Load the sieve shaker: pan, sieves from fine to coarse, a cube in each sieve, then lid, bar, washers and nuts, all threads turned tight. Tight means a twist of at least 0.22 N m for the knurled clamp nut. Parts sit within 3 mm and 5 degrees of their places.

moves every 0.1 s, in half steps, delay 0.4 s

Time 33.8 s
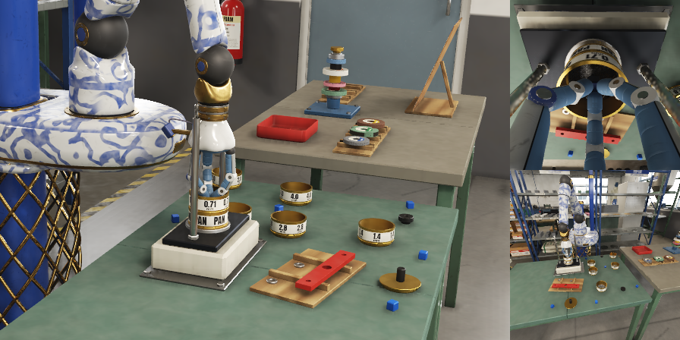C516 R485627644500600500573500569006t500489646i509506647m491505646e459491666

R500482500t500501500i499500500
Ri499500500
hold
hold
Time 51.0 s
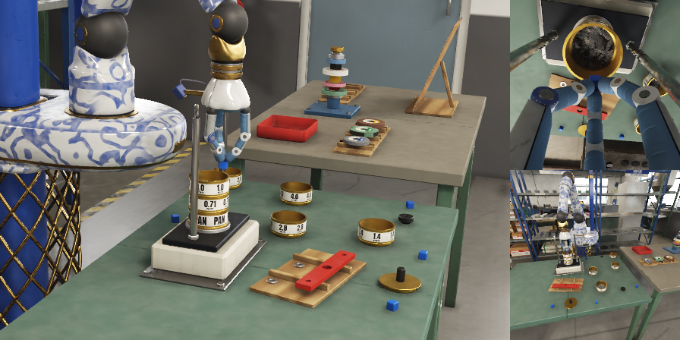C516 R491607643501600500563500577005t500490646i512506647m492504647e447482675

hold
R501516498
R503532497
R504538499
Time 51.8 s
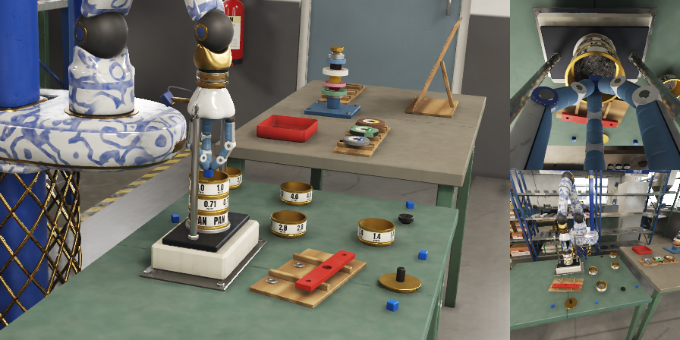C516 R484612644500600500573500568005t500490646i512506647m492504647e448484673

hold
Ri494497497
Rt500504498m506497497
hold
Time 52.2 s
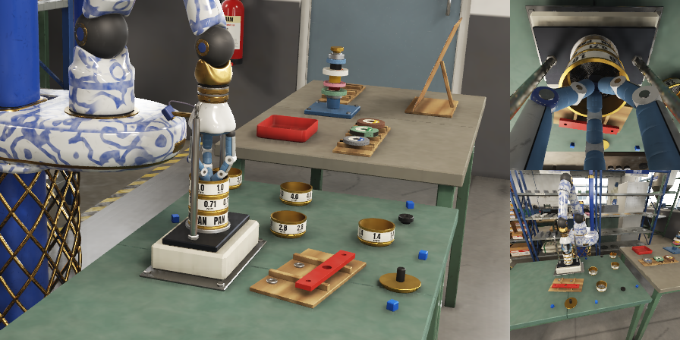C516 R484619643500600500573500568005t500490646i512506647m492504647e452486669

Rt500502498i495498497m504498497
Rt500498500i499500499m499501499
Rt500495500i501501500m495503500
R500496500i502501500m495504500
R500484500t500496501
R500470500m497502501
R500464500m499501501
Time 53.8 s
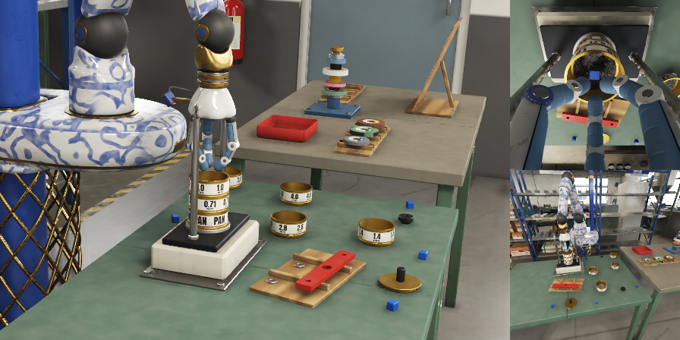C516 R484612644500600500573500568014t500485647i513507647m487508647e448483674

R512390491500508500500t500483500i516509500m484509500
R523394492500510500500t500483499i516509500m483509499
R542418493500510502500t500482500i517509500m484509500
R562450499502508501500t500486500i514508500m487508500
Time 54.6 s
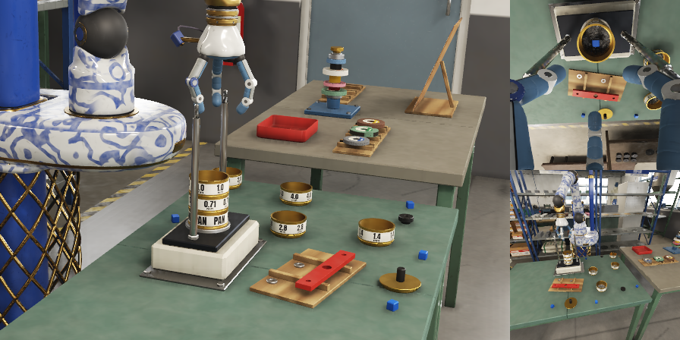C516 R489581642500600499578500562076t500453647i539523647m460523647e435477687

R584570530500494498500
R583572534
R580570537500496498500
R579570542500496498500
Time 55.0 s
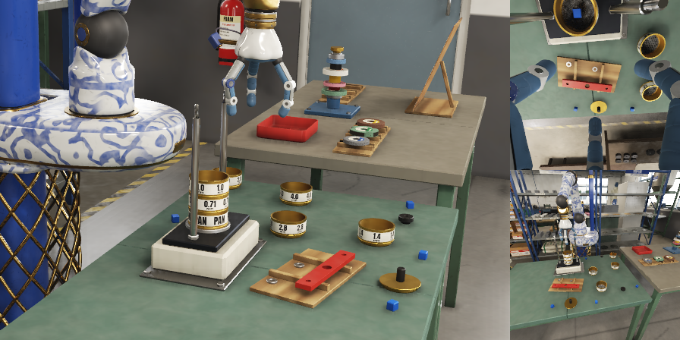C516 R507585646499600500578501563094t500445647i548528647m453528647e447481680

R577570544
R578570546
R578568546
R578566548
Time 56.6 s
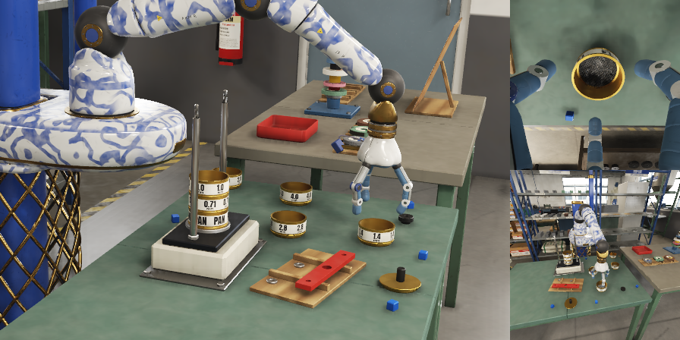C516 R571641679499600500573501568094t500445647i548528647m452528647e502537684

R502514500t500505500i496498500m504498500
R502530500
R502538500i496498500m504498500
R500532500t500504500i496497500m504497500
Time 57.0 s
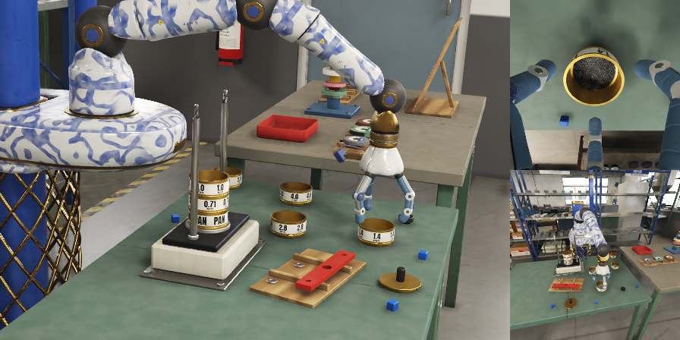C516 R573645680500600500573500568094t500445647i548528647m452528647e503541685

R500518500t500504500i496497500m504497500
Rt500504500i496497500m504497500
Rt500505500i496498500m504497500
R500500500t500505500i496498500m504497500
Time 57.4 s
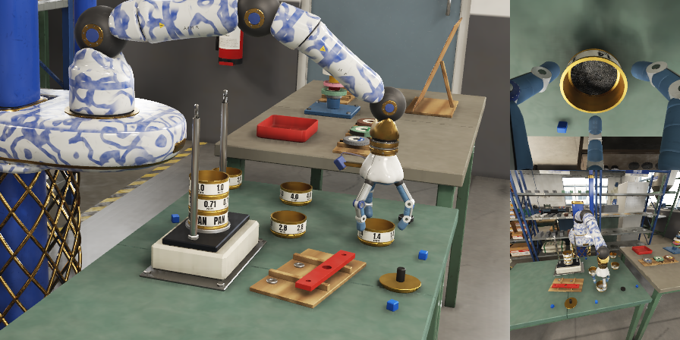C516 R573649680500600500573500568087t500449647i545526647m455526647e504545685

Rt500500499i496498500m500500499
Rt500503499m503498499
Rt500508498i491495498m510494498
Rt500514498i485491497m517490497
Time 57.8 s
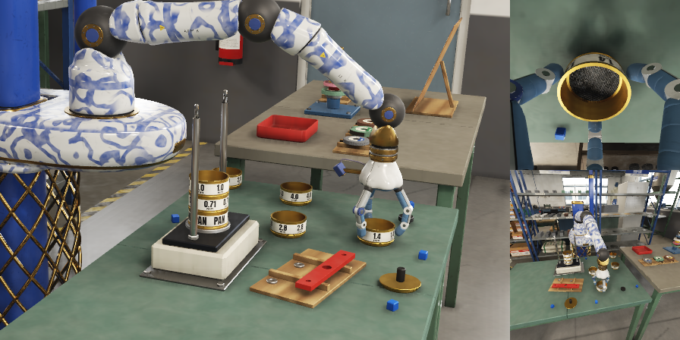C516 R573653680500600500573500568077t500454647i540523647m460523647e504547685

R498494499t500515497i483490496m519489496
R495470497
R488444493
R467422484i483490496
R446412475
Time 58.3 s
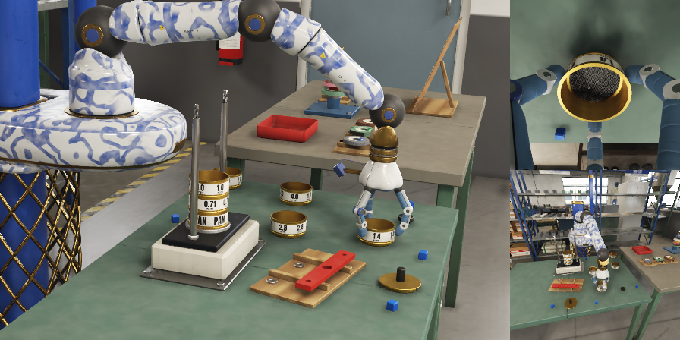C516 R573653680500600500573500568073t500455646i538522647m461522646e504547685

R432412468
R427416463500502502500
R424422460
R421424458
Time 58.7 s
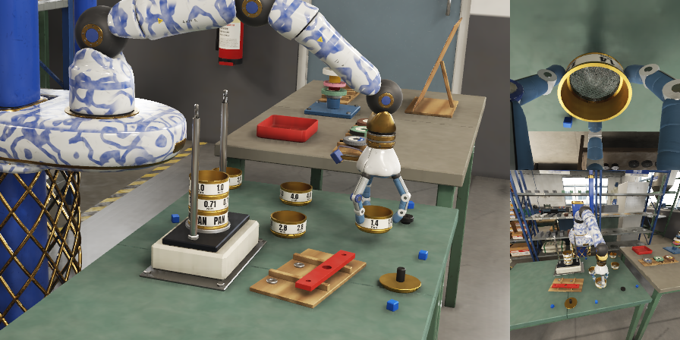C516 R570643678501600499573500568072t500456646i538522647m461522646e501536683

R421422458
R423422458
R425422457
R425422455500502502500
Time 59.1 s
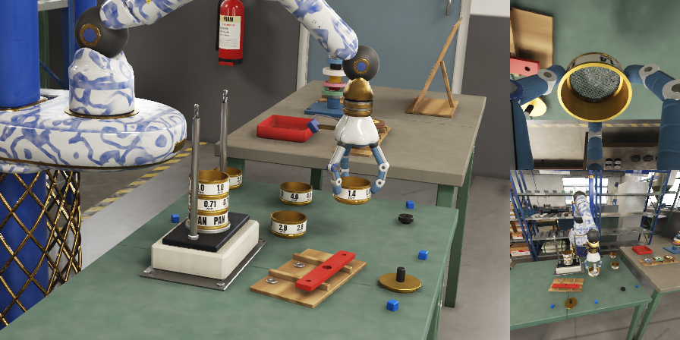C516 R555626671501600500574499567072t500456646i538522647m461522646e490514679

R423424456
R419426459
R417426459
R416426462500502502500
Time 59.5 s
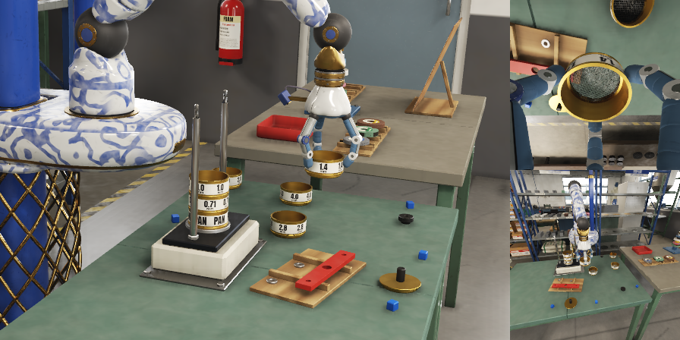C516 R539610661501600499574500567072t500456646i538522647m461522646e475498676

R414430462
R411434465500502502500
R405442467500502502500
R401452470
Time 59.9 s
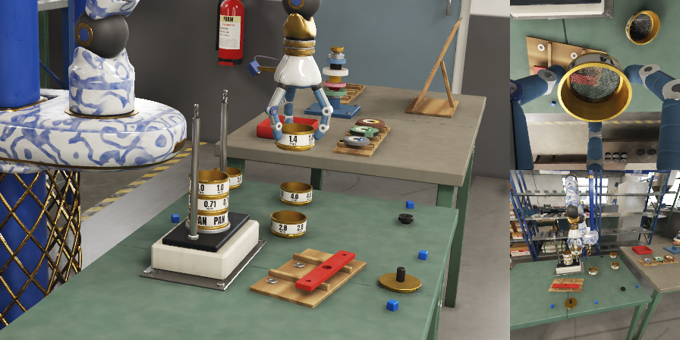C516 R522594653501600500575500567072t500456646i538522647m461522646e459487677

R406480479
R419514490500498502500
R440558499500496502500
R463590508500494502500
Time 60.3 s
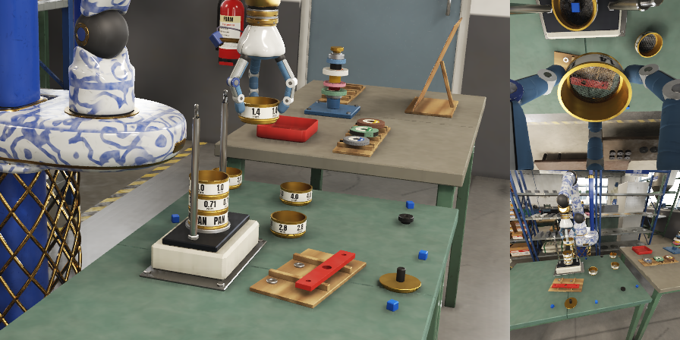C516 R504581645501600500576499565072t500456646i538522647m461522646e442479682

R482604509m517488496
R492598508500496502500
R495576505
R499550502
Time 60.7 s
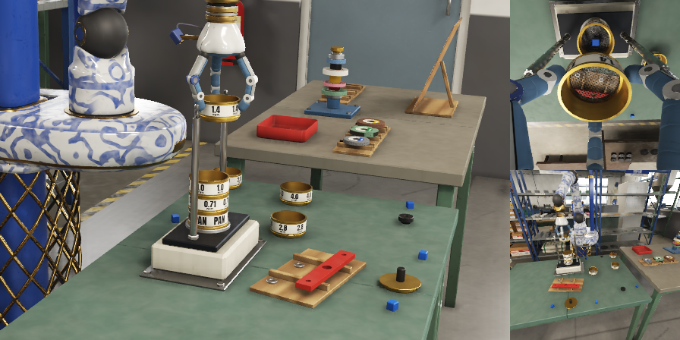C516 R487584642501600500575499566072t500456646i538522647m461522646e435477687

R500524502
hold
hold
hold
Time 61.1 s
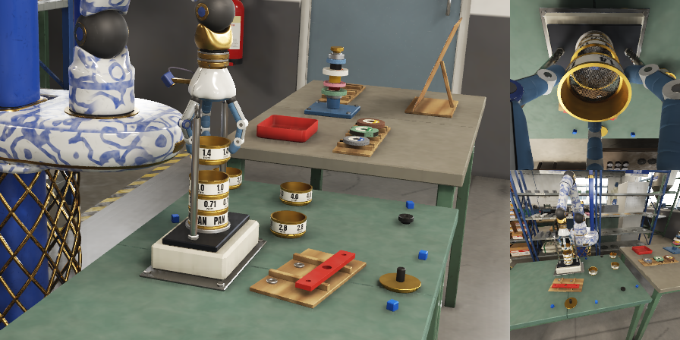C516 R484604644500600500573500568072t500456646i538522647m461522646e443480678

R500508498
R501518498
R502522500
R500518500
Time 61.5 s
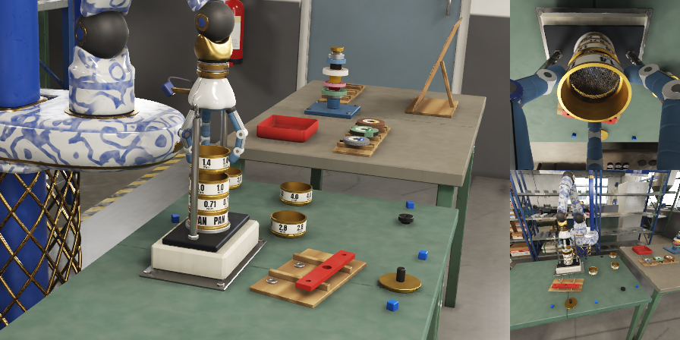C516 R484607644500600500573500568072t500456646i538522647m461522646e445481676

R500510500
hold
hold
hold
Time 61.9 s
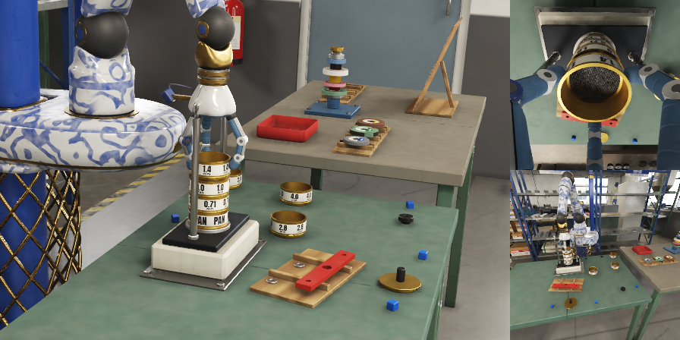C516 R484611644500600500573500569072t500456646i538522647m461522646e447483674

Rt500507499i492494498m509495498
Rt500499500i500500501m501500500
Ri501501500m499500500
R500496500t500499500i501501500m499501500
R500476500t500499500i501501500m498501500
R500452500t500498500i502501500m498501500
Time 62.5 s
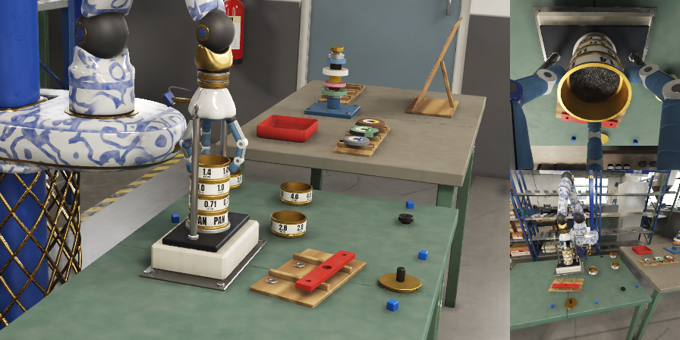C516 R484612643500600500573500568073t500455646i538522647m461522646e447483673

R498426500t500493500i507504500m495503500
R500410500t500494500i506503500
R500400500
R500396500
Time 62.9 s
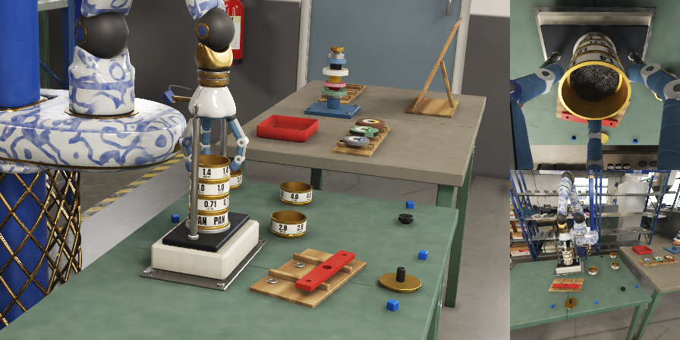C516 R484610643500600500573500568077t500453646i540523647m459523646e446482674

R500396500
R500406498
R500426498
R500448498
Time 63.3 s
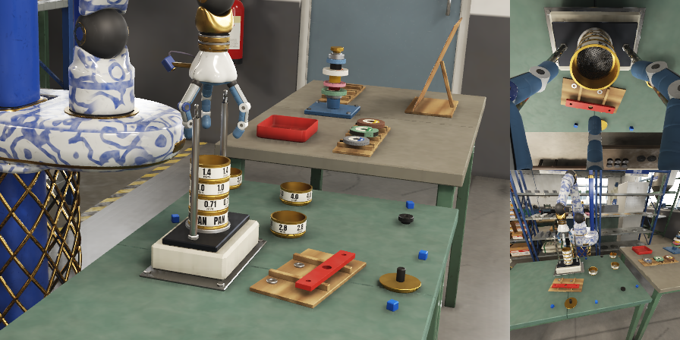C516 R484592644500600500573500568089t500447646i545526647m455526646e437478684

R502474500
R502492500
hold
hold
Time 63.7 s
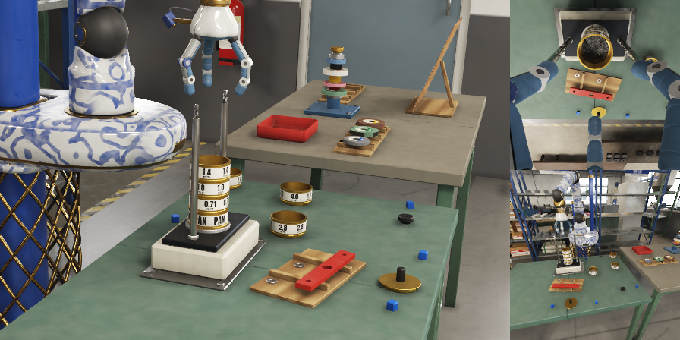C516 R484572644500600500573500569089t500447646i546526647m455526646e429475693

B501496504
B504486517
B509471534
B515458550
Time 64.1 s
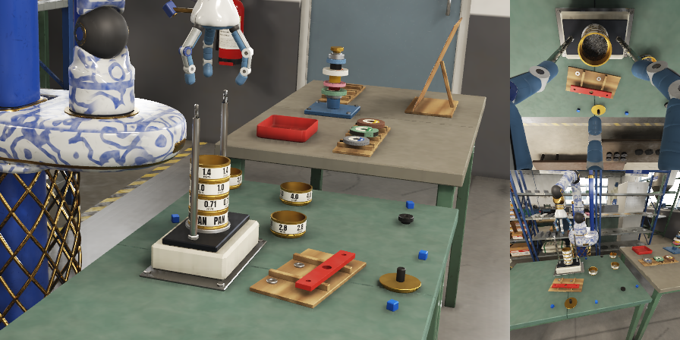C516 R484569644500600500573500569089t500447646i546526647m455526646e429475693

B518449560
B519446564
B518448562
B516456554
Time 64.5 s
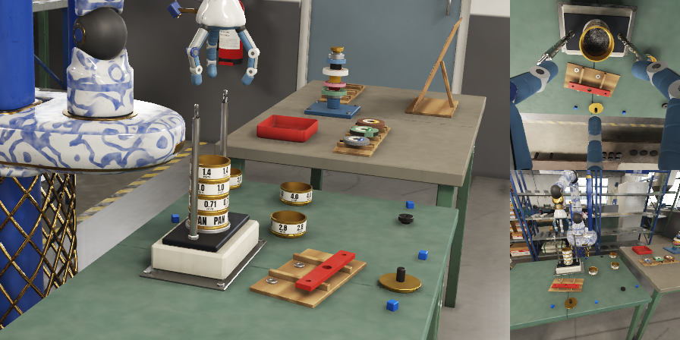C516 R488569641500600500568500573089t500447646i546526647m455526646e429475688

B512466541
B506481522
hold
hold
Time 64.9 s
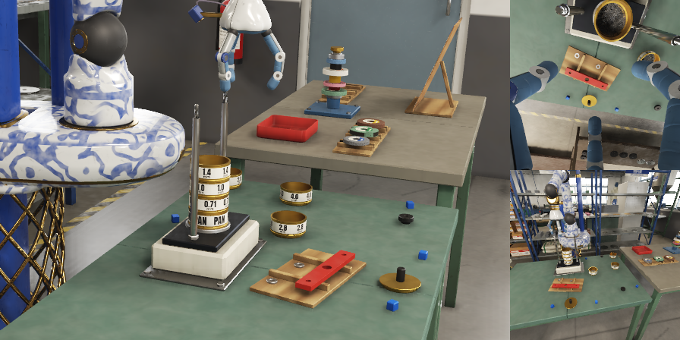C516 R498569633500600500556500583089t500447646i546526647m455526646e433475669

hold
hold
hold
hold
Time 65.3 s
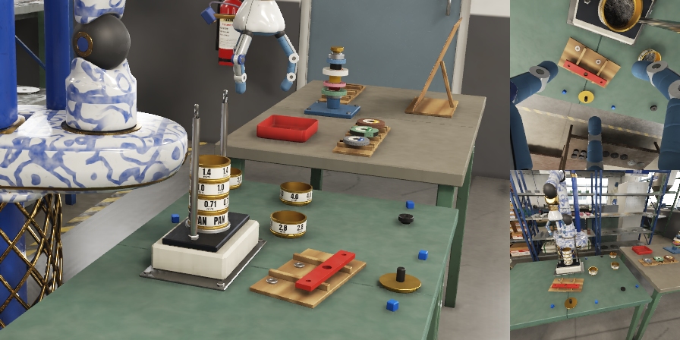C516 R504569631500600500549500587089t500447646i546526647m455526646e436475661

R515512492500504500500t500503500i498499499m503499500
R530528482500508500500t500509500i493496499m508496500
R549550473500512500500t500512500i490494500m511494500
R558566467500516500500t500512500i489494500m510494500
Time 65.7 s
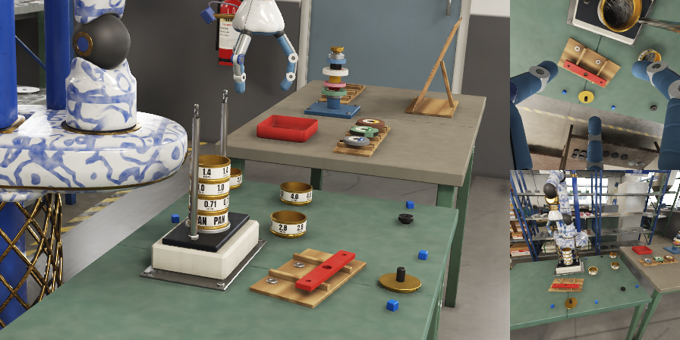C516 R504569631500600500549500587089t500447646i546526647m455526646e436475662

R563576463500518500500t500512500i490494500m510494500
R563578463500518498500t500512500i490494500m510494500
R565578465498518499500t500512500i490494500m510494500
R565578463498518499500t500510500i490494500m510494500
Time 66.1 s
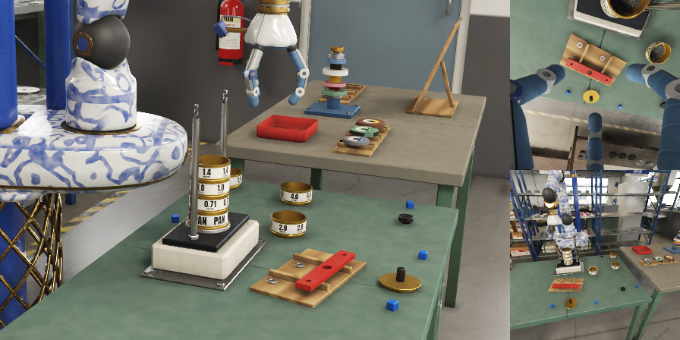C516 R512577627500600501555500584071t500457647i539522646m463522647e444477657

R567578462498518499500t500505500i496498500m504497500
R567578462500518498500t500503500i496498500m504497500
R565578463499518496500t500502499i497499499m503498499
R565580463497518497500t500507498i492495497m508495497
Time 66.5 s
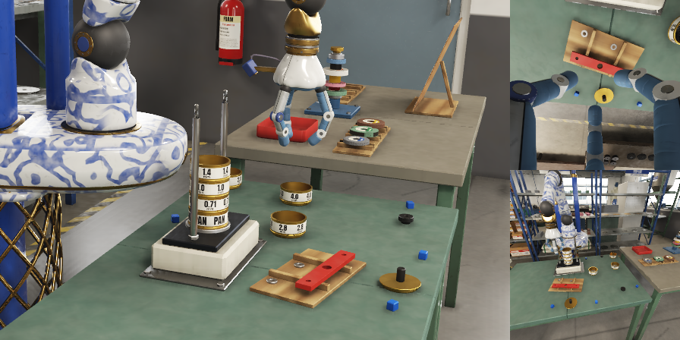C516 R523591620499600501564500577047t500470647i528516647m473516647e462484647

R563580463498518499500t500501500i499500500m501500500
R563580465500518498500t500504499i495497498m505497498
R565578463500518498500t500497501i502501501m497502501
R567576462498518499500i502501501m498502501
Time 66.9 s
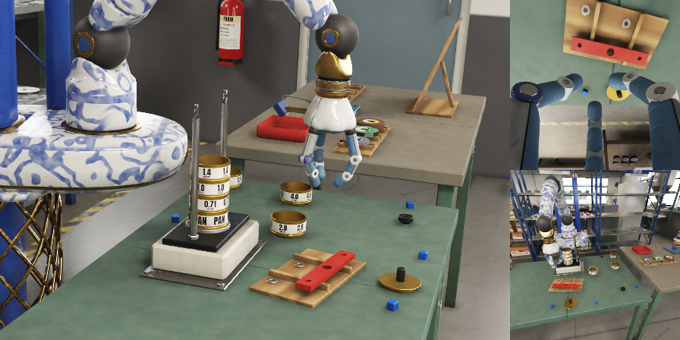C516 R539609612499600501575500567032t500477646i521512646m479512646e478497639

R569574462498518499500
R569574462499520496500i501501501
R563576463499518496500
R554576468498516499500
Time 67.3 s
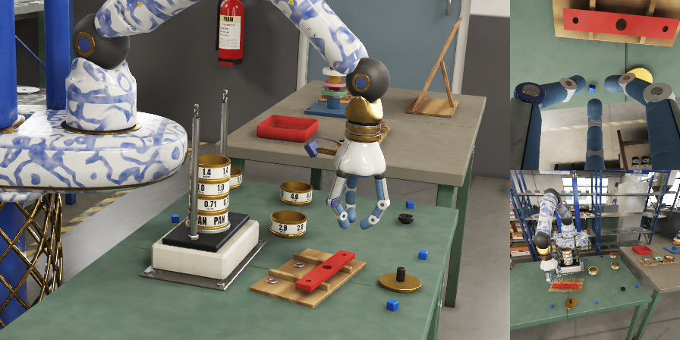C516 R551624605499600501582501558024t500480645i518510645m483510645e492515633

R536564478498510499500
R518548489
R507526494499502496500
hold
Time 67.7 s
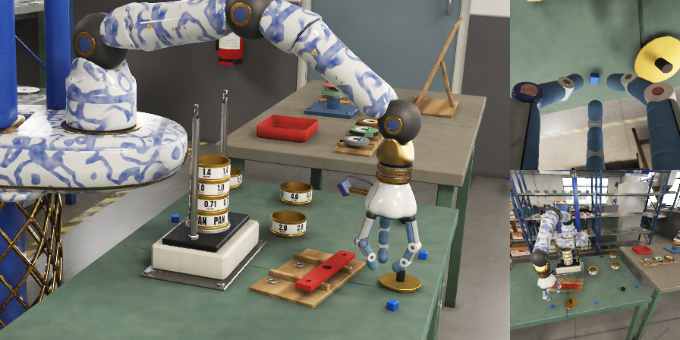C516 R566642597499600501589501545031t500477646i520512646m480512646e501539629

hold
hold
R500508500500506500500t500502500i498499500m502499500
R500516498500512500500t500504500i496497500m503498500
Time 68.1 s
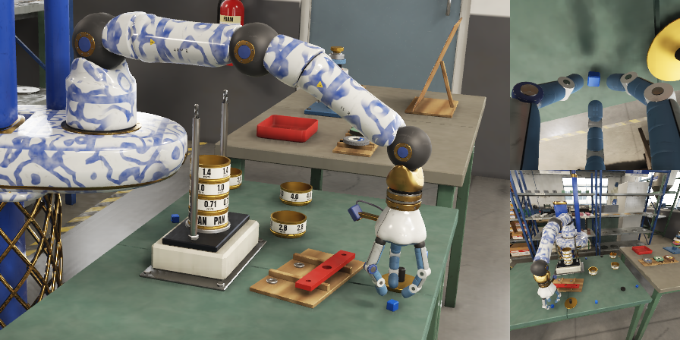C516 R570650595499600500591500542031t500477646i520512646m480512646e504555628

R500518498500514500500t500504500m503498500
R500516498500512500500t500504500i496497500m504498500
R500510500t500504500i496498500m504498500
Rt500504500i496498500m504498500
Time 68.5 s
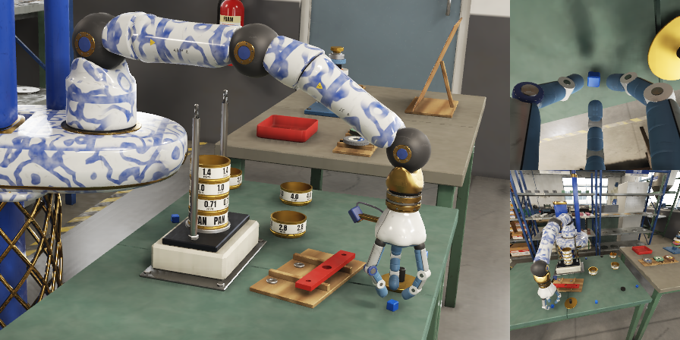C516 R570652595500600500592500539029t500478646i519511646m481511646e504555628

Rt500504500i496498500m504497500
Rt500504500i496498500m504497500
Rt500504500i496498500m504497500
Rt500504500i495497500m504498500
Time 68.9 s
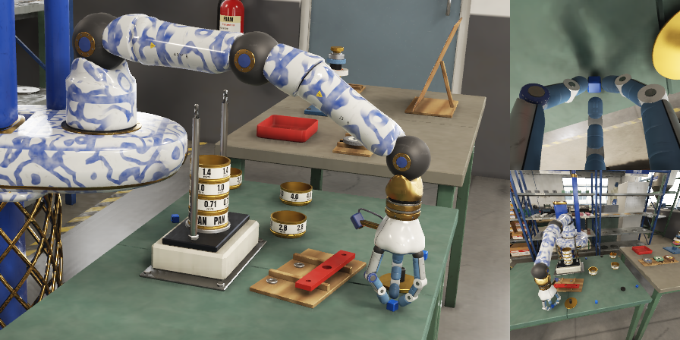C516 R570654594500600500594500533018t500483646i515508647m485509646e504559628

R500500500t500504500i495497500m504498500
Rt500504500i495497500m504497500
Rt500499500i499499499m505497500
Rt500503498i495497497m503498498
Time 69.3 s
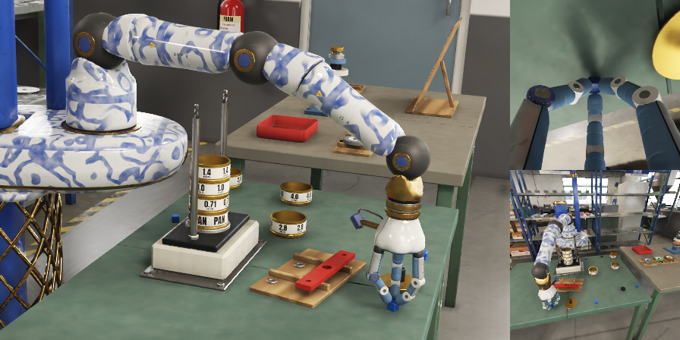C516 R570654594500600500594500533008t500488646i511506647m490506647e504559628

R500500500t500506497i491495495m507496495
R498486500
R500466500
R500448500
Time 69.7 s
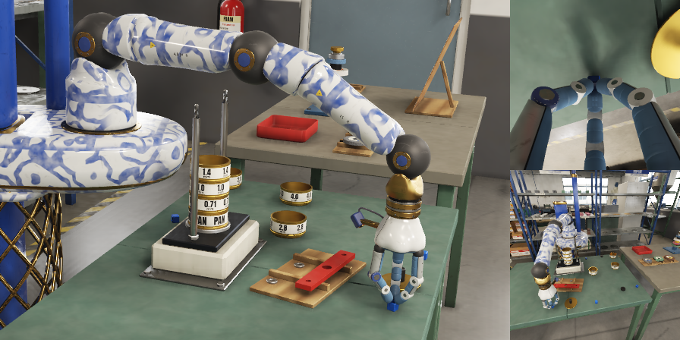C516 R570654594500600500594500533005t500489647i509505648m492504648e504558628

R500440500
R500448500
R500460500
R500480500
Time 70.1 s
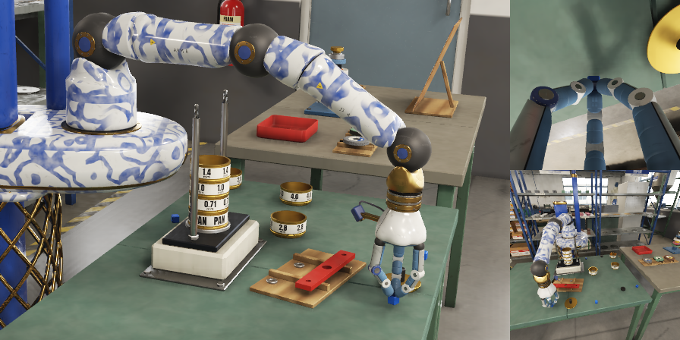C516 R570649594500600500594500533005t500489647i509505648m492504647e504555628

R500492500
hold
hold
B499502501
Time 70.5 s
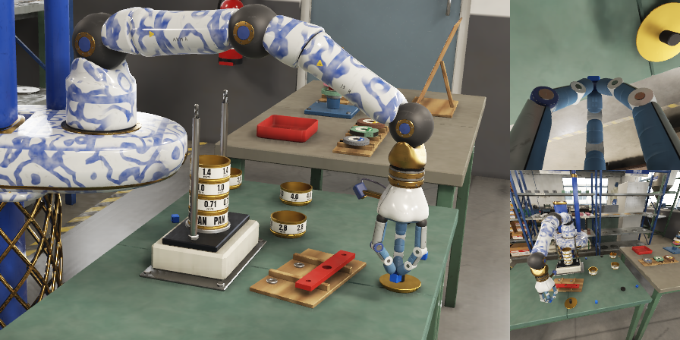C516 R570640594500600500594500533005t500489647i509505648m492504647e503547629

B498508506
B495516513
B492524520
B489531526
B487538531
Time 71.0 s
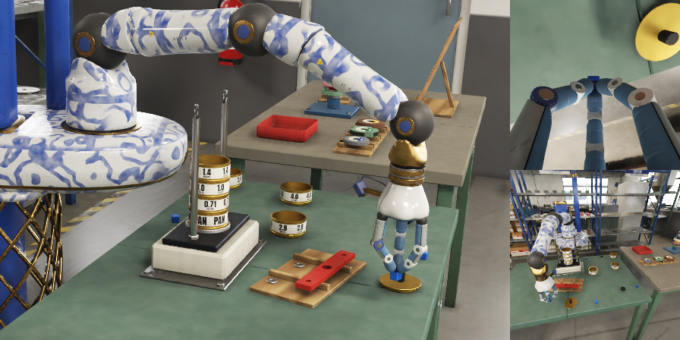C516 R570639594500600500594500533005t500489647i509505648m492504647e503546629

B485543535
B484547538
B483548539
B483549540
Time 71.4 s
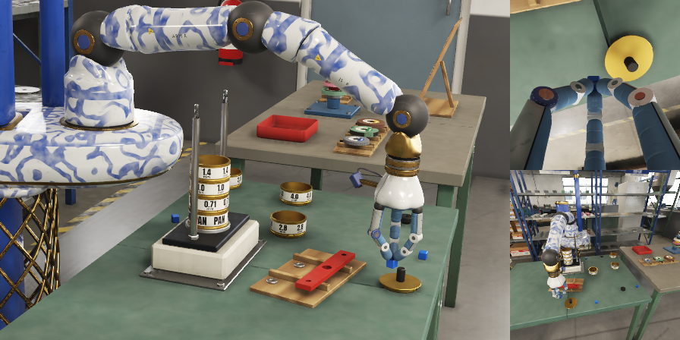C516 R570639612500600500592500538005t500489647i509505648m492504647e501546643

B483548539
R500500498 B484546537
B485542534
B488536530
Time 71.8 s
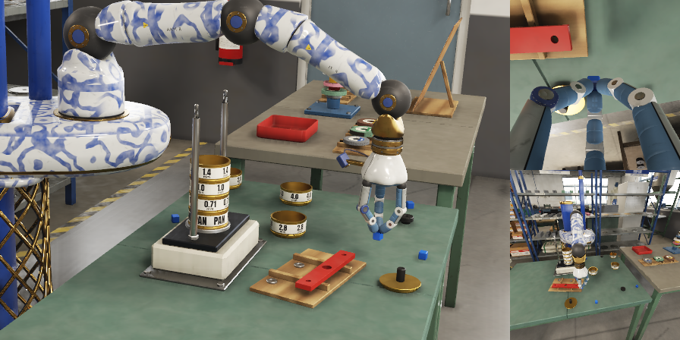C516 R568639649500600500588500548005t500489647i509505648m492504647e496546672

B490530525
B493522518
B495514511
hold
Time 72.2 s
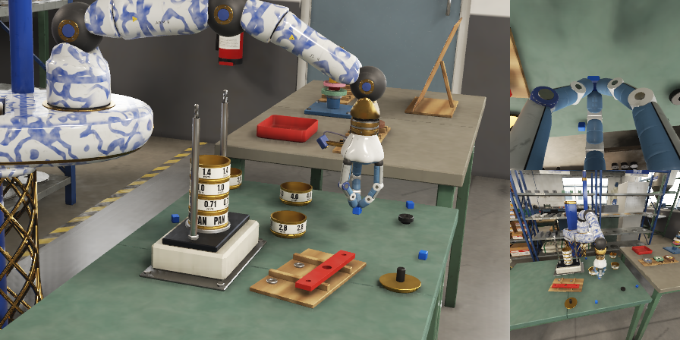C516 R561639685500600500582500557005t500489647i509505648m492504647e488546700

hold
hold
hold
hold
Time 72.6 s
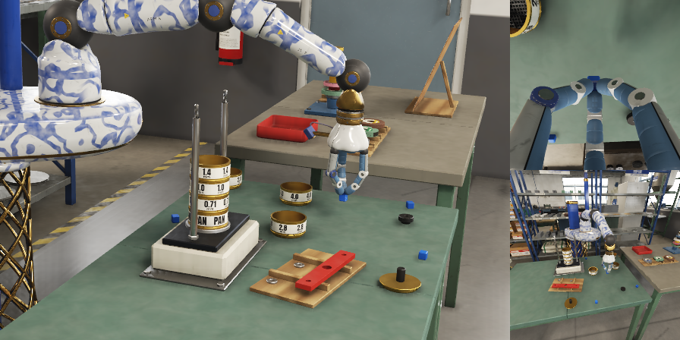C516 R556639704500600500579500562005t500489647i509505648m492504647e482546714

hold
hold
R500486500
R497470497
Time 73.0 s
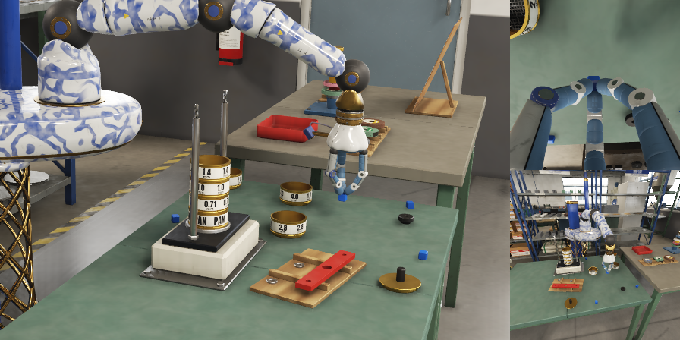C516 R556639704500600500579500562005t500489647i509505648m492504647e482546714

R483448482500496500500
R466432465500494500500
R450428451500492500500
R441430441500488502500
